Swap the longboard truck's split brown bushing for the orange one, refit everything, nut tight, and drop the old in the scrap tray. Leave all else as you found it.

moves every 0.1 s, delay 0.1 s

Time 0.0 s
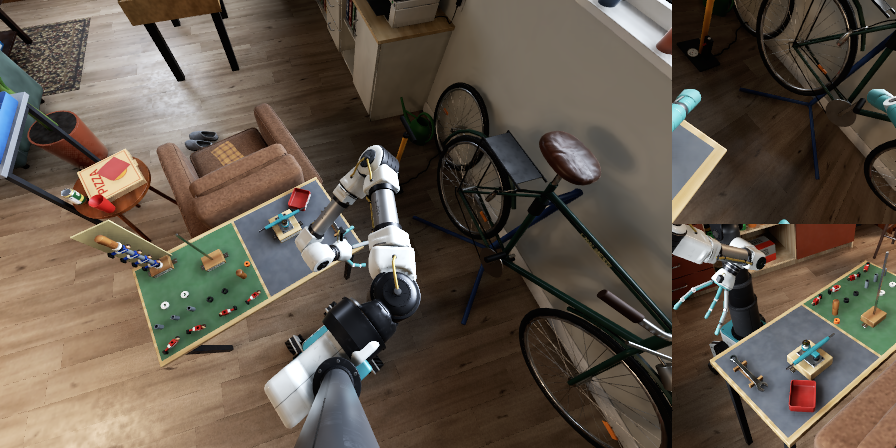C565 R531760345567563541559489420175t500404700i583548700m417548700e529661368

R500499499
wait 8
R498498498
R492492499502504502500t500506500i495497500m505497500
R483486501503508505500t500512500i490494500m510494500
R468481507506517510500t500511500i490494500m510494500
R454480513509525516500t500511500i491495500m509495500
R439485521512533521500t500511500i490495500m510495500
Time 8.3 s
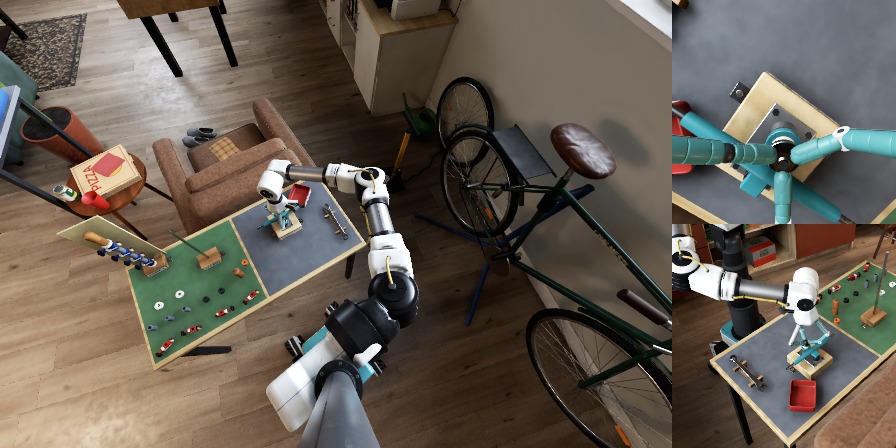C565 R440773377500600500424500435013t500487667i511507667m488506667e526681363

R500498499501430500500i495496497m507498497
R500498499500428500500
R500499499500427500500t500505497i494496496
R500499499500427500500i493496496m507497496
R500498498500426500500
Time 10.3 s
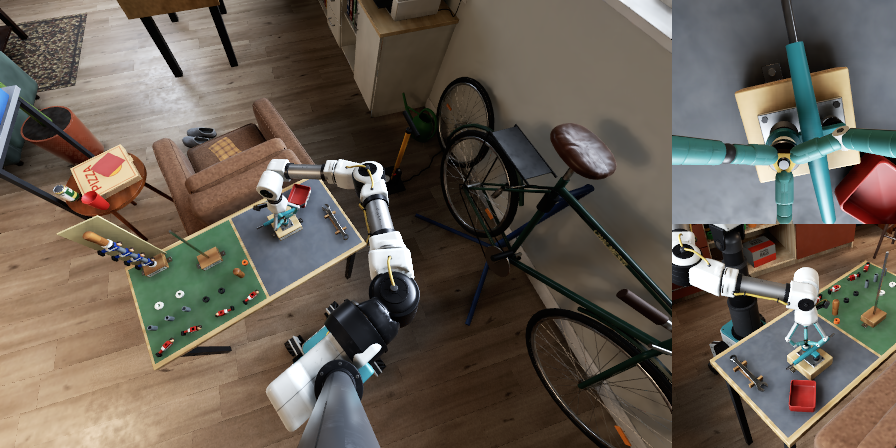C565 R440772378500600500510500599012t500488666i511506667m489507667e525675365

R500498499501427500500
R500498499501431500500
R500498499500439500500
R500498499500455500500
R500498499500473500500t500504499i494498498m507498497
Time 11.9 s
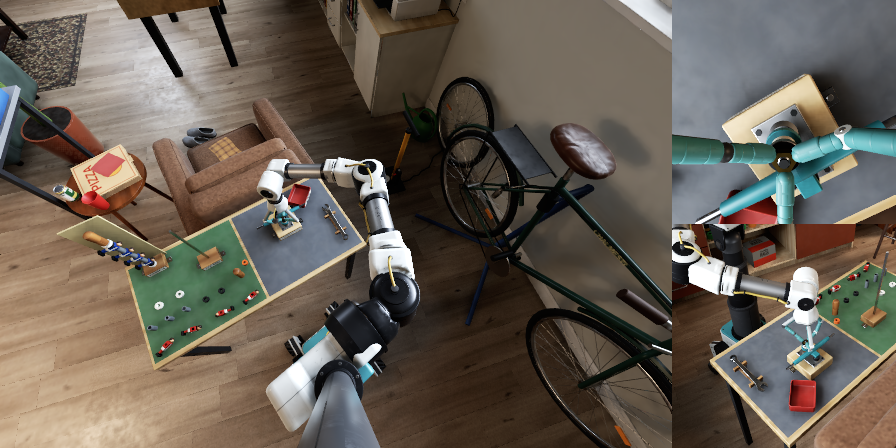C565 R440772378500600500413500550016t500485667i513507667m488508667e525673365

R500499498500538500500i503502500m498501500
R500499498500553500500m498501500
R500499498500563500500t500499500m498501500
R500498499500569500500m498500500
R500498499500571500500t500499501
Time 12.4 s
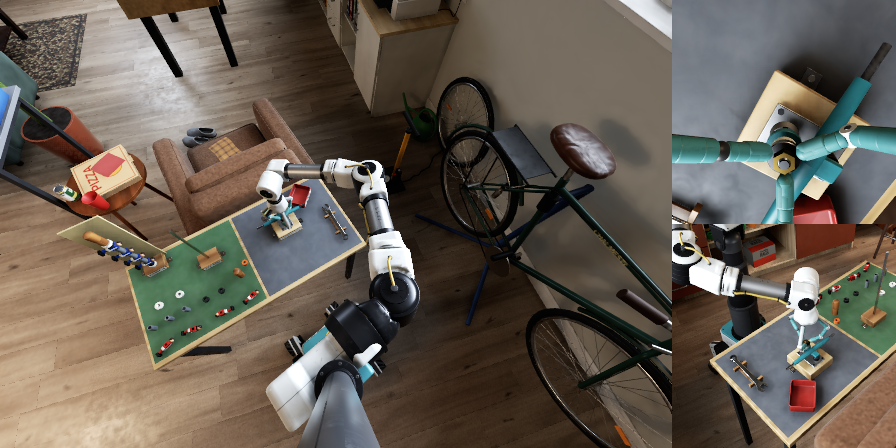C565 R440773377500600500457500590023t500482667i516509668m485510667e524674365

R500498499500572500500e501501500
R501499499500572500500
R500499499500572500500
R500499499501572500500
R500499499500572500500
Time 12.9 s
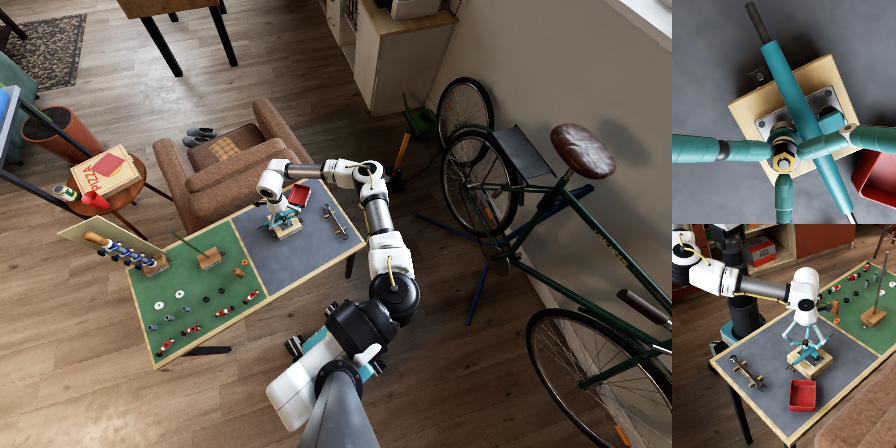C565 R440772378500600499542501591024t500481668i516509668m484509667e525675365

R500499498500572500500
R500499498500572500500
R500499498500573500500
R500498499500573500500
R499498499500573500500
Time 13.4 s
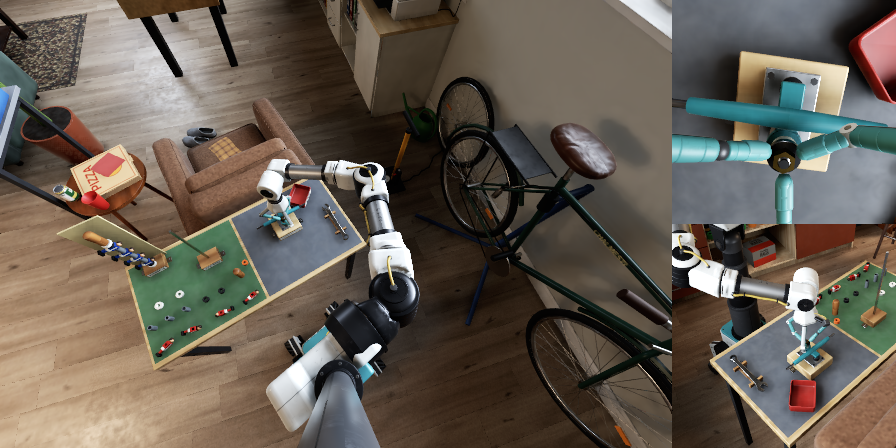C565 R440772377500600499600500506024t500481668i516509668m484509667e525677364

R500499499500572500500
R500499498500572500500e500502500
R500499498500572500500
R500499498500572500500
R500499498500572500500
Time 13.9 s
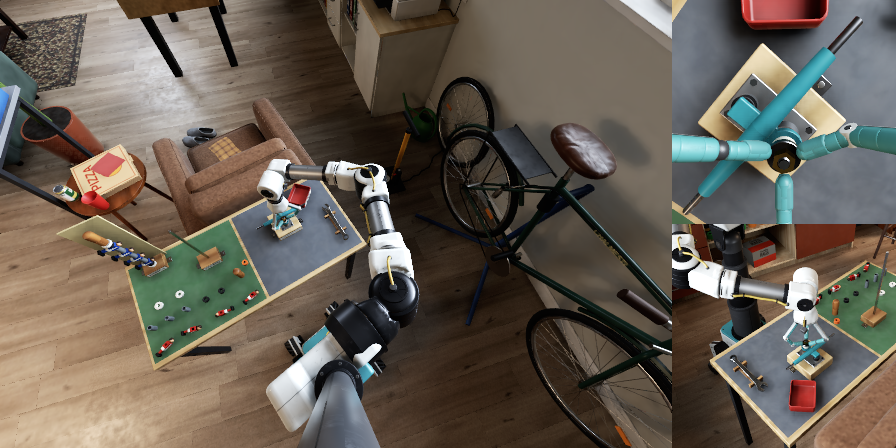C565 R440772378499600500560500420024t500481668i516509668m484509667e526678364

R500499498500572500500
R500499499500573500500
R500498499500573500500
R499498499500573500500
R499499498500567500500
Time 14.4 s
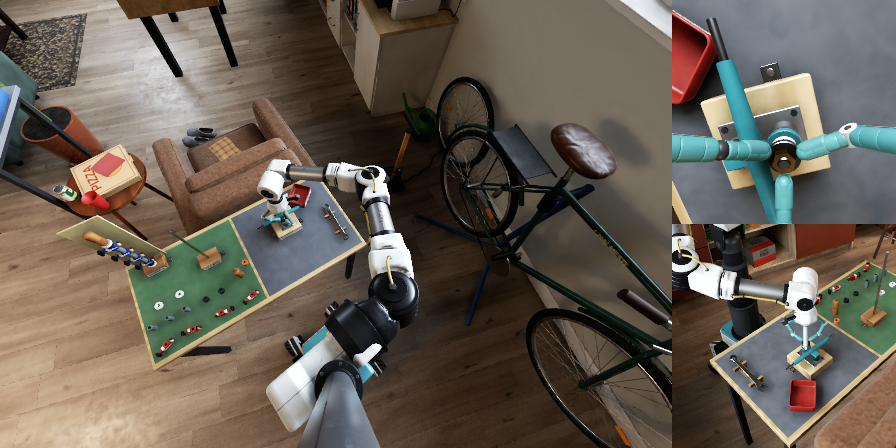C565 R440772378499600500467500406024t500481668i516509668m484509667e527679364

R499499499500559500500
R500499499500544500500
R501499499500527500500
hold
hold
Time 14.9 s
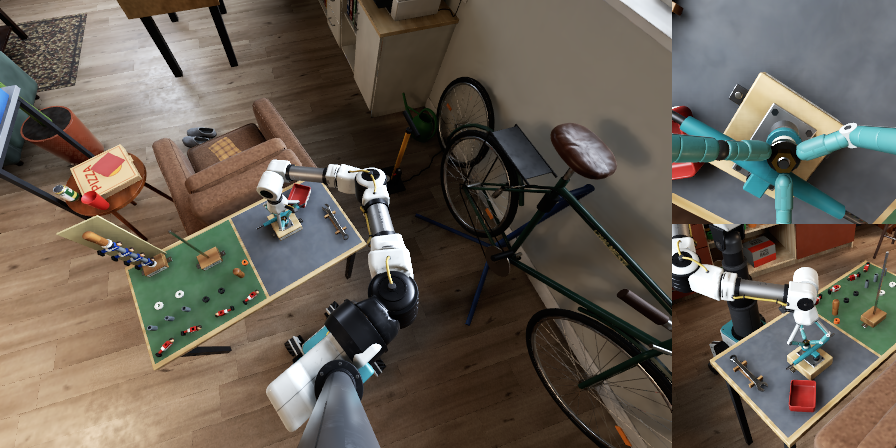C565 R440772378500600500416500446024t500481668i516509668m484509667e526681363

hold
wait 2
Rt500505500i496497500m504498500
hold
Rt500505500i496498500m504498500
Rt500500499i496498500m504497500
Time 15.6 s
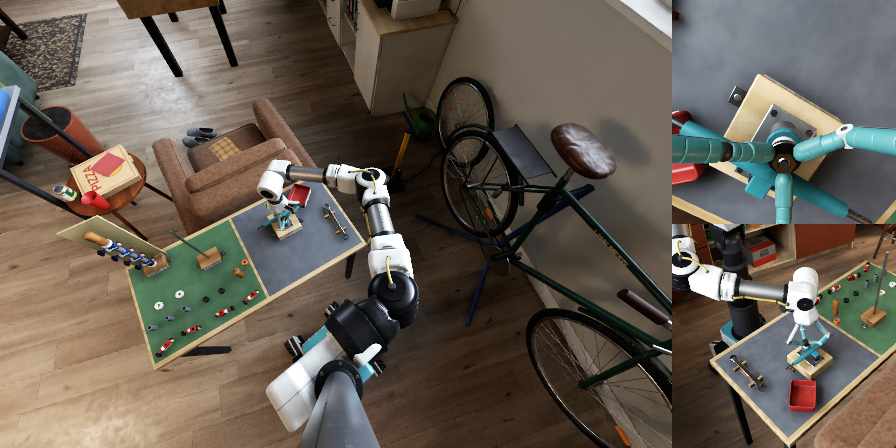C565 R440772378500600500415500447019t500485668i514508668m486508667e527681363

Rt500501499i499499499m501499499
Rt500504498i497498498m503498498
Rt500506497i494497496m506497496
Rt500506497i492496496m507496496
R499498498500493500500
R499498499500480500500e498496501
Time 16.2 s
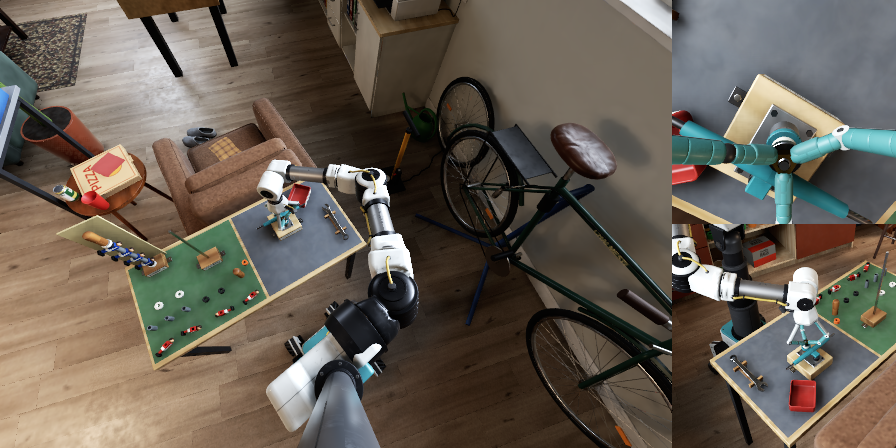C565 R440773378500600500415500447013t500488667i511506667m489507667e527681363

R499498499500463500500
R499498499500448500500
R500498499500437500500
R500498499500431500500
R500498499501428500500
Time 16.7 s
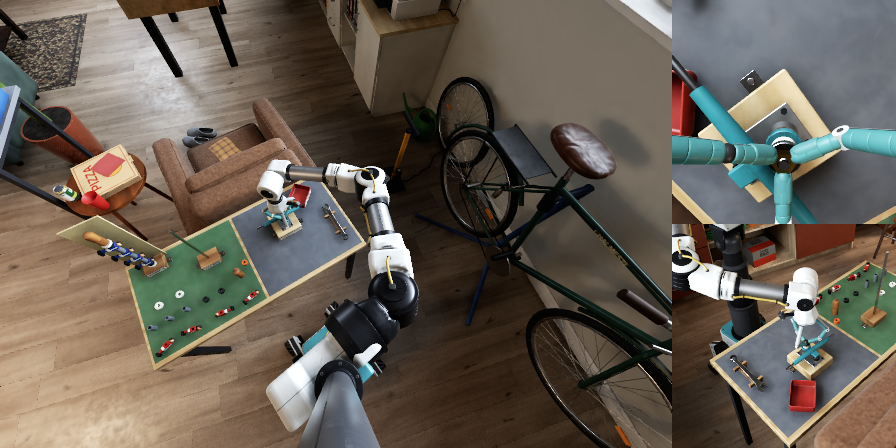C565 R440773378500600500450500414012t500488667i511506667m489506667e526680363

R500498499501427500500
R500498498501426500500
R499498498500426500500
R499498498500426500500
R500498498500426500500
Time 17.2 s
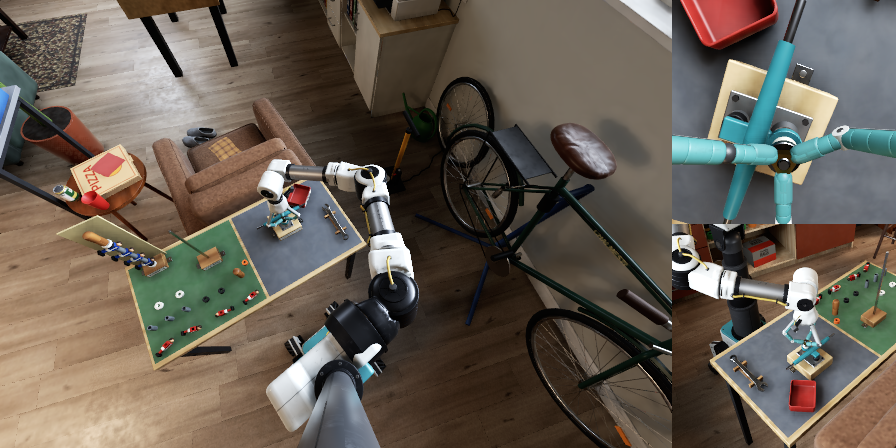C565 R440773378499600500544500410013t500488667i511506667m488506667e526679364

R500498498501427500500
R500498498501427500500t500505497i493497496m507498497e499495501
R500498498501427500500
R500498498500426500500
R500498499500426500500
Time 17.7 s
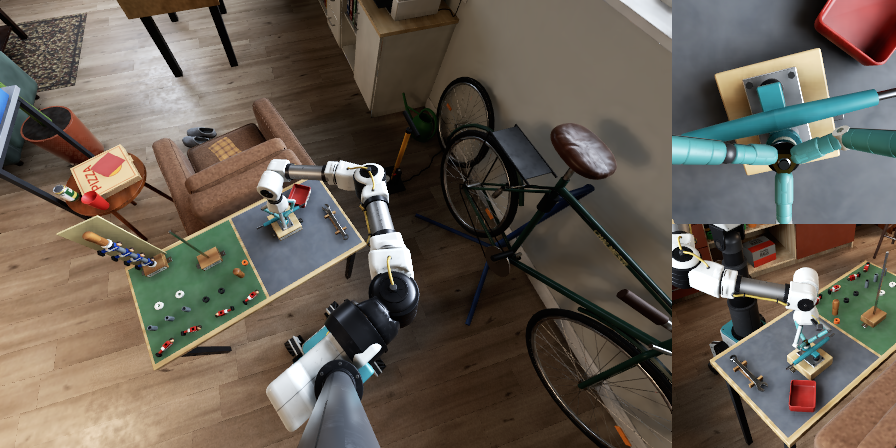C565 R440773377500600500599500488013t500488666i511506667m489507667e525677364

R500498499500426500500
R500498499501427500500
R500498499501427500500
R500498499500427500500
R500498499500427500500
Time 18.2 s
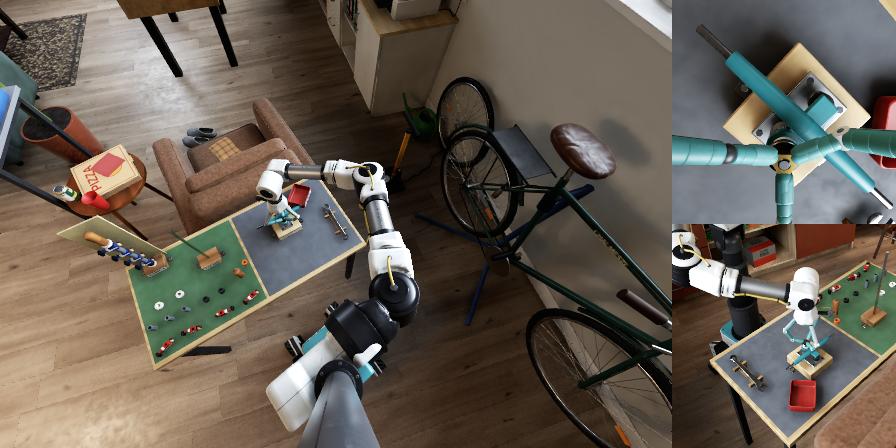C565 R440773377500600500564500577013t500488666i511507667m489507667e525676364

R500498499500426500500
R500498499500426500500e499495501
R500498499500426500500
R500498499500427500500
R500498499500432500500
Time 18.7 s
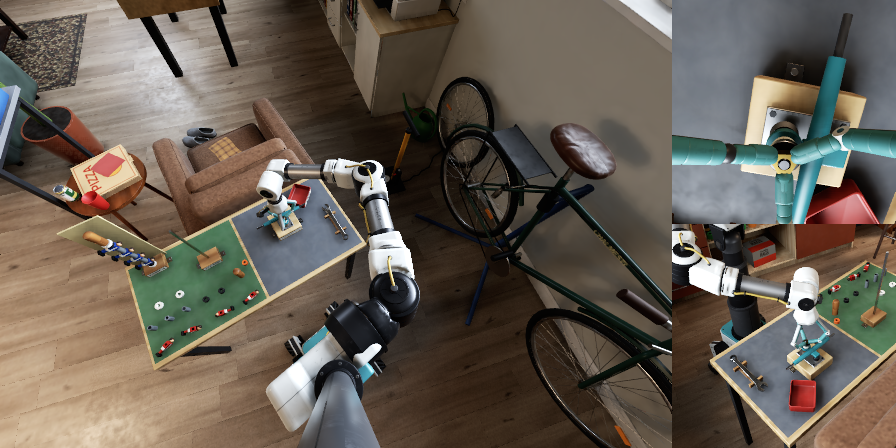C565 R440773377500600500470500595012t500488666i511506667m489507667e524674365

R500498499500440500500
R500498499500455500500
R500498499500472500500
hold
hold
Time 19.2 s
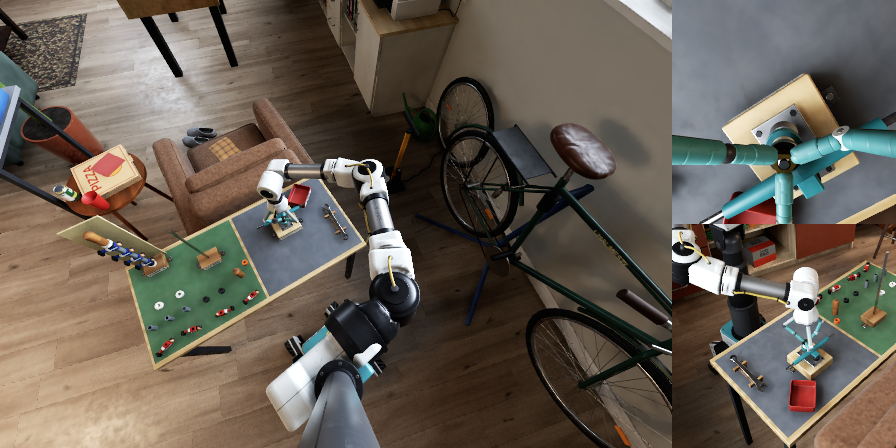C565 R440772378500600500415500552012t500488666i511506667m489507667e525673365

hold
hold
hold
R499498499500502500500t500503498i496498498m504499498
R499498499500503500500t500499500i499500500m501500500
R500498499500505500500i501501500m499500500
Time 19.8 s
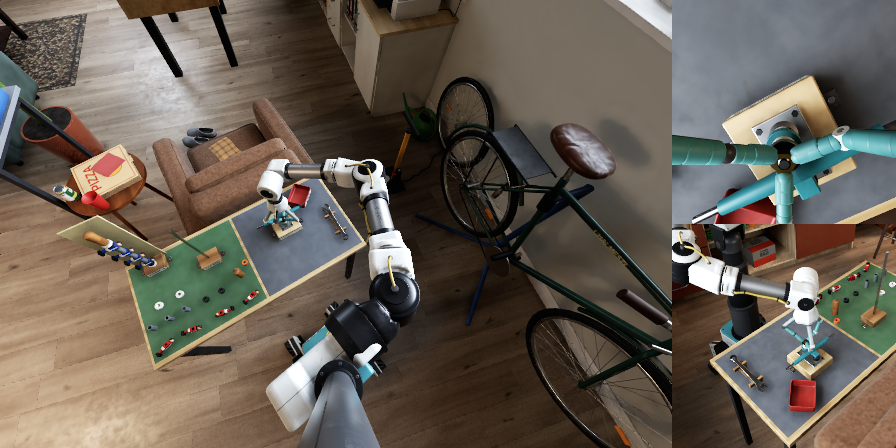C565 R440772378500600500411500546013t500487666i511506667m489507667e525673365

R500498498500508499500t500499500i501501500m498501500
R500499498500518499500t500498500i502501500
R500499498500531500500t500498500i502501500m498502500
R500499499500546500500t500497500i503502500m497502500
R500499499500559500500
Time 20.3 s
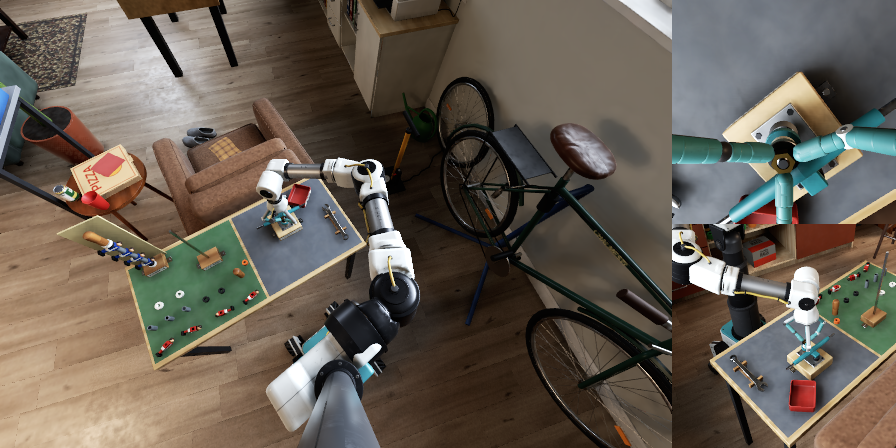C565 R440772378500600500424500565020t500484667i514508668m486509667e524674365

R500499499500566500500t500498500
R499499499500570500500e500501500
R500499499500572500500t500499501
R500498499500572500500
R500498498500572500500
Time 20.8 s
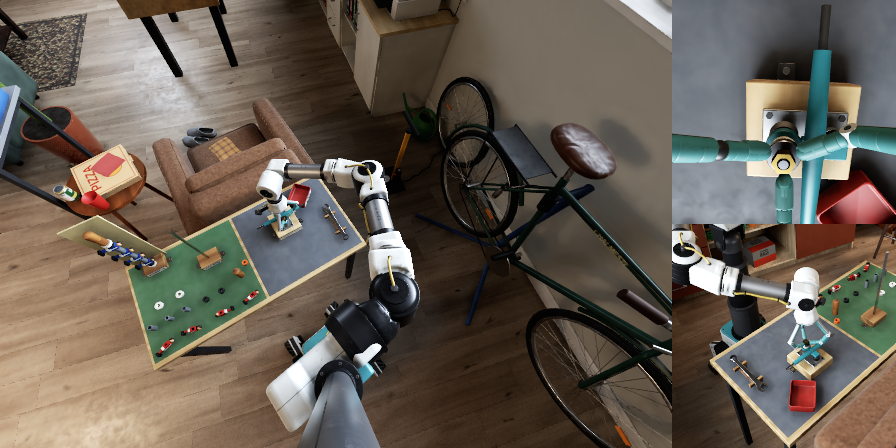C565 R440772378500600500504500600024t500481667i516509668m484510667e524674365

R500498498500572500500
R500499498500573500500
R500499499500573500500
R500499499500573500500
R500499499500572500500
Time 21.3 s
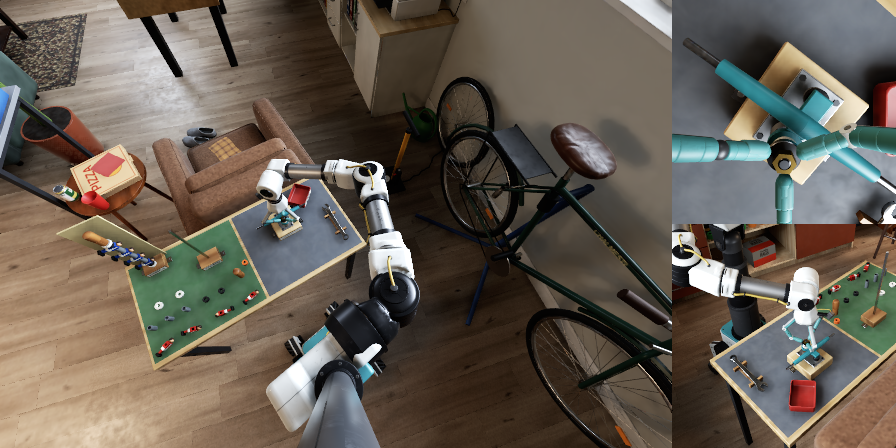C565 R440772378500600499585501552024t500481668i516509668m484510667e525675364

R500499498500572500500
R500499498500572500500
R500499498500573500500
R500499499500573499500e500502499
R500499499500572499500
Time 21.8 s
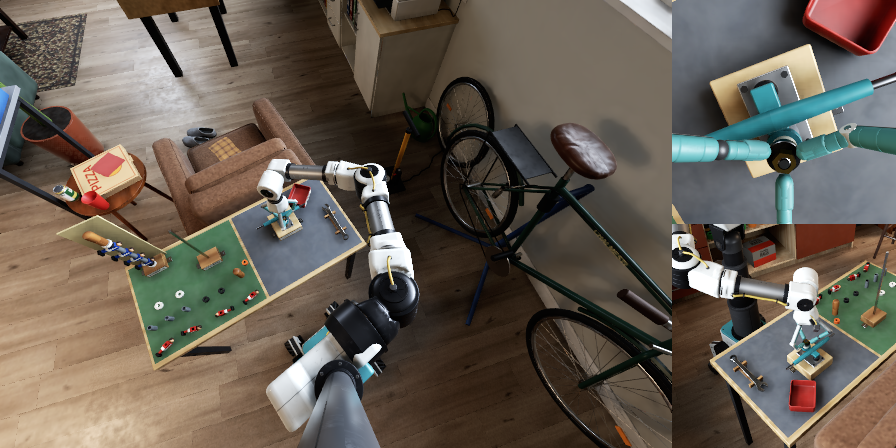C565 R440772377499600499591500458024t500481668i516509668m484510667e526677364

R499498499500572500500
R500499498500572500500
R500499498500573500500
R500499498500573500500
R500498499500572500500
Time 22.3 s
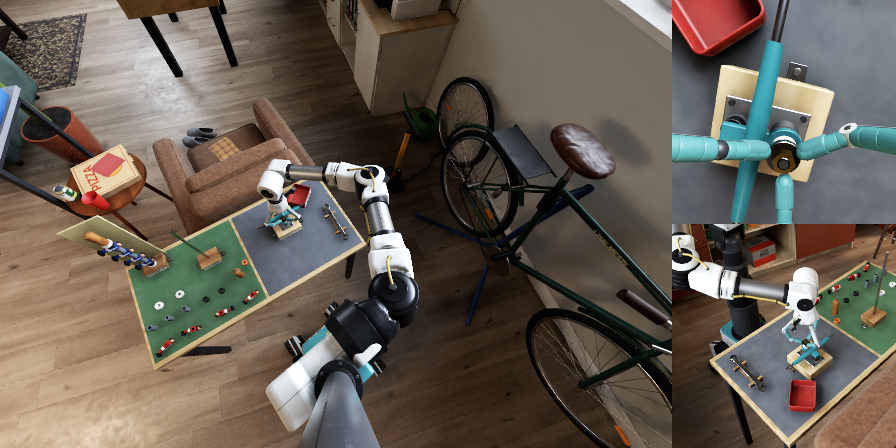C565 R440773378499600500515500401024t500481668i516509668m484510667e526679364

R500499499500572500500
R500499499500571500500e501504499
R500499499500564500500
R499498498500553500500
R500498498500535500500
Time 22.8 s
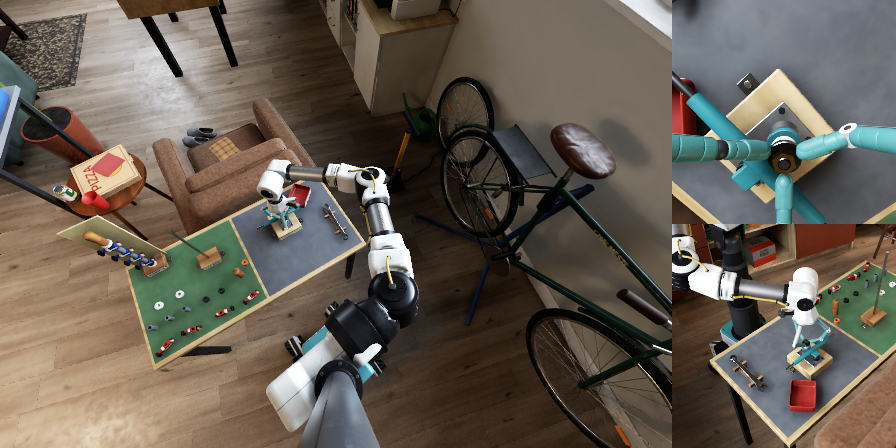C565 R440772378499600500429500429024t500481668i516509668m484510667e526680363

R500499498500519500500
R500499499
hold
hold
hold
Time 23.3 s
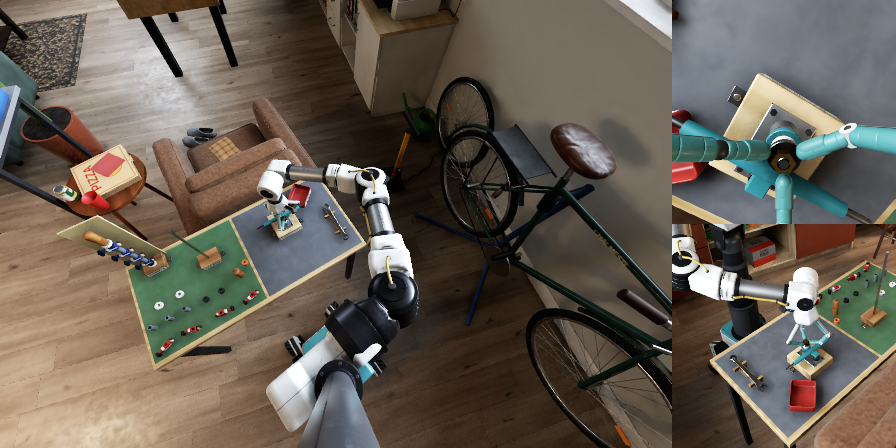C565 R440772378500600500415500447024t500481668i516509668m484510667e526681363

Rt500503500i498498500m502498500
Rt500505500i496497500m504497500
Rt500505500i496497500
Rt500505500i495498500m504498500
Rt500501500i499500500m504498501
Rt500501499i499499499m501500500
Rt500504497i496497497m503498497
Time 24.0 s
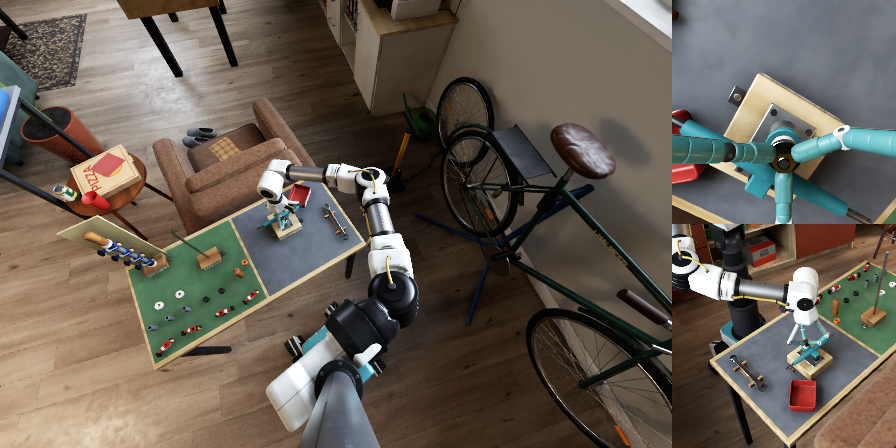C565 R440772378500600500415500447014t500486668i512507668m488507668e526681363

Rt500506497i494496496m505497496
R500498498500498500500
R500498498500487500500
R500498498500473500500t500504498
R500498499500455500500
R500498499501441500500
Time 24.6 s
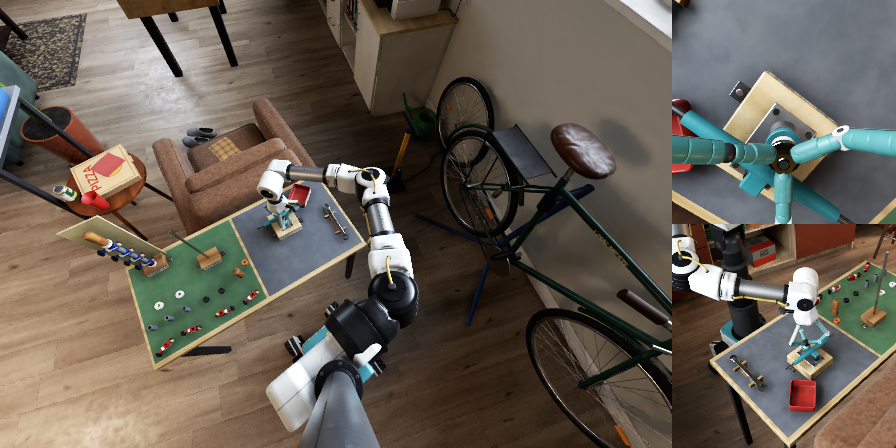C565 R440772377499600500425499434013t500487667i511506667m489506667e527681363

R500498499501433500500
R500498499501429500500
R500498499501427500500t500505497i494496497m506497497
R500498499500427500500i493496496m507497496e498493502
R500498498500427500500t500506497i493495496
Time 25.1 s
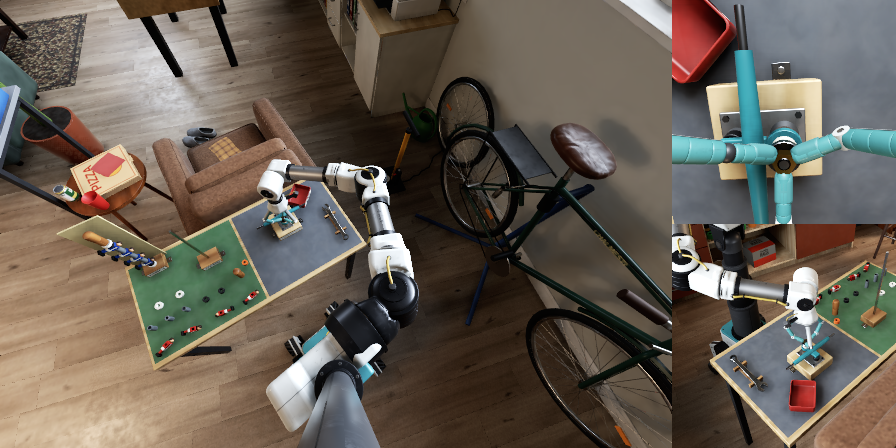C565 R440772378499600500506500400013t500487667i511506667m489506667e526680364

R500498498500427500500
R500498498501426500500m507496496
R500498499501426500500
R500498499501426500500
R500498499500427500500
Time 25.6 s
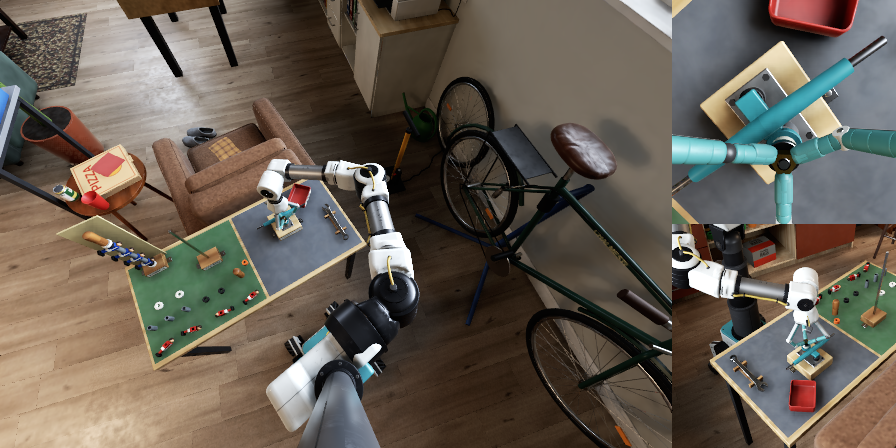C565 R440772377500600500587500451012t500487667i511506667m489506667e526677364

R500498499500427500500
R500498499500427500500
R500498499500426500500
R500498498500426500500
R500498498500426500500
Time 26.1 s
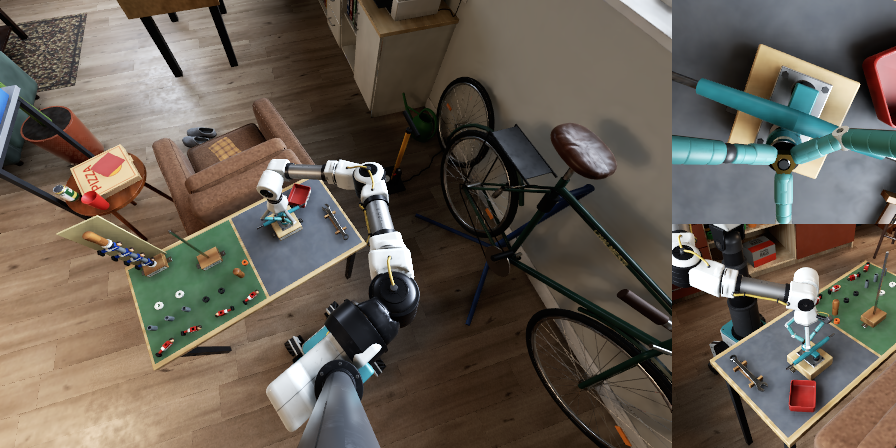C565 R440772378500600499589500546012t500487667i511506667m489506667e525676364

R500498498500427500500
R500498498500427500500e499495501
R500498499500427500500
R500498499500427500500
R500498499500426500500
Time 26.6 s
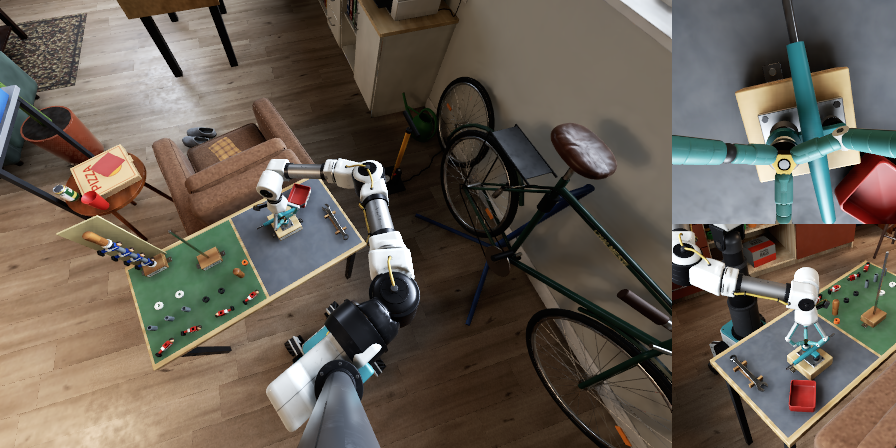C565 R440772377500600499510500600012t500488667i511506667m489506667e525674365

R500498499500426500500
R500498498500428500500
R500498498500436500500
R500498498500446500500
R500498499500464500500
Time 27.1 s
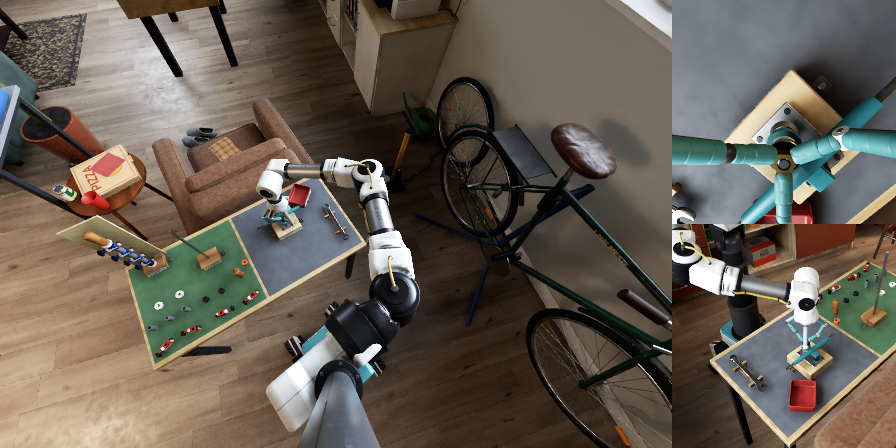C565 R440772377501600500425500566012t500488667i511506667m489506667e524673365

Rt500503498i496496498m506498497
hold
hold
Rt500504498
hold
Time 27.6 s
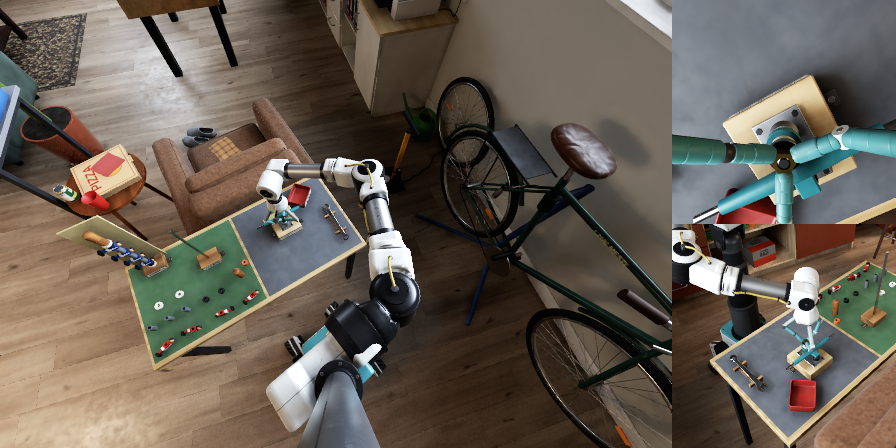C565 R440772378500600500411500546013t500487667i511506668m489507667e524673365

Rt500503499i496498498m504498498
R500498498500501500500t500501499i499499499m501499499
R500498498500503500500t500499500i501500500m499500500
R500498498500505500500t500499500i501500500m499501500
R500499498500508500500t500498500i502501500m499501500
R500499498501519500500t500497500i502501500m498501500
R500499499501531500500t500496500i503502500m497502500
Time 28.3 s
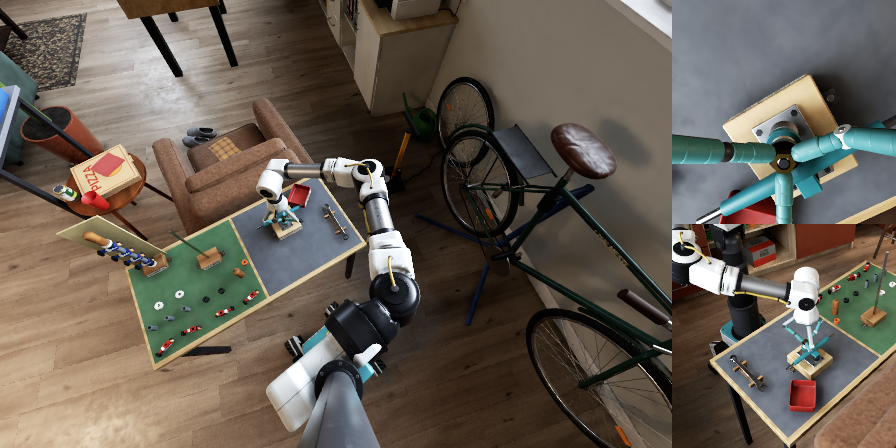C565 R440772377500600500413501550017t500485667i513507668m487508667e524673365

R500499499500547500500i503502500
R500499499500560500500m498501500e499500500
R500499499500569500500
R499498499500573500500
R500499498500574500500
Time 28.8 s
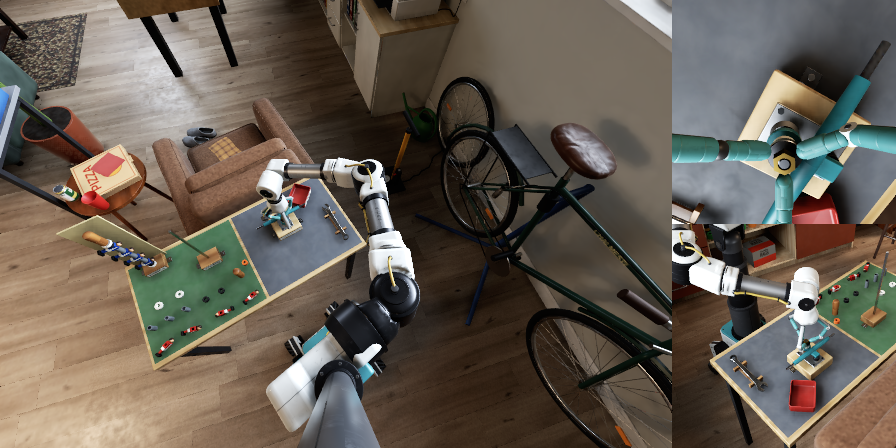C565 R440772378501600500459500591025t500481668i517509668m484509667e524673365

R500499498500574500500
R500499499501575500500
R500498499501575500500
R500498499501575500500
R500499499500575500500
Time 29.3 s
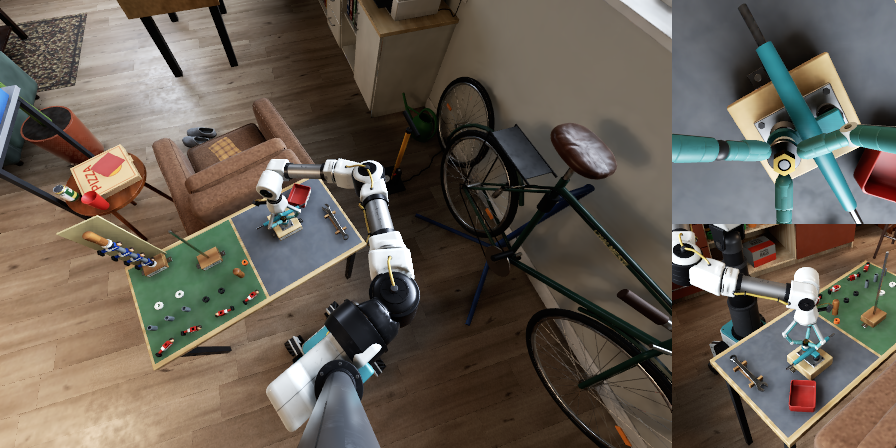C565 R440772377500600500555500583025t500481668i517509668m484509667e525675365

R500499499500575500500
R500499498500575500500
R500499498500574500500
R500498499500574500500e503503499
R500499499500574500500
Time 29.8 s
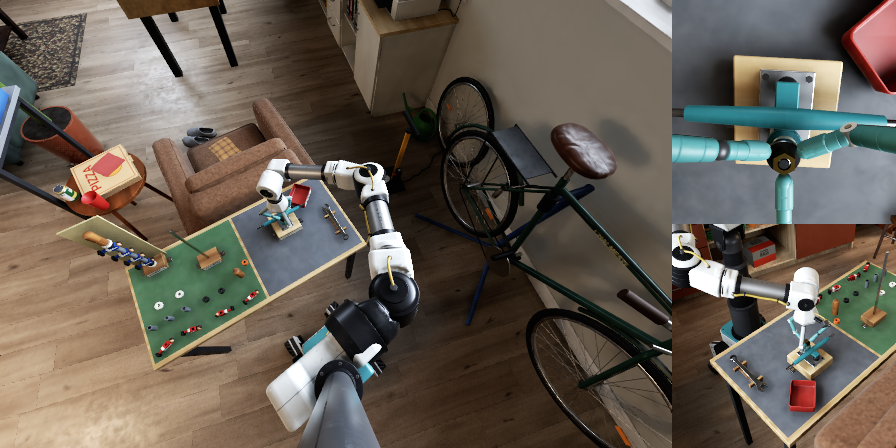C565 R440772377500600499600500497025t500481668i517509668m484509667e525677364

R500499499500575500500
R500499498501575500500
R500499498501574500500
R500499498500566500500
R500499499500555500500
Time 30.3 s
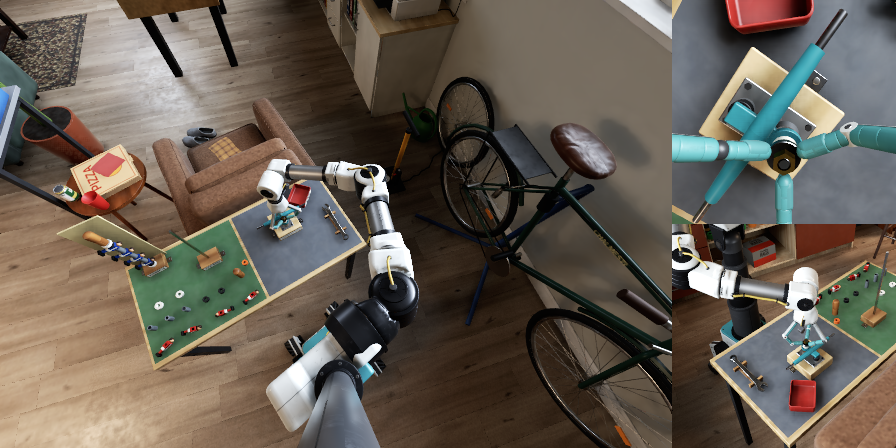C565 R440772378500600500559500419025t500481668i517509668m484509667e526678364

R499498499500536500500e499500500
R499498499500520500500
hold
hold
hold
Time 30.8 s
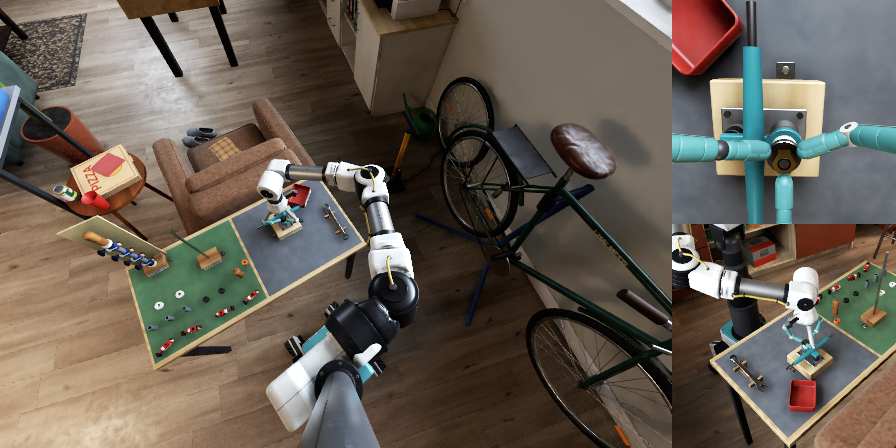C565 R440772378500600500503500400025t500481668i517509668m484509667e526679364

hold
R500499498t500503500i497499500m502499500
Rt500505500i495498500m504498500
Rt500505500i495498500m504498500
Rt500505500i495497500m504497500
Rt500500499i499499500m504497500
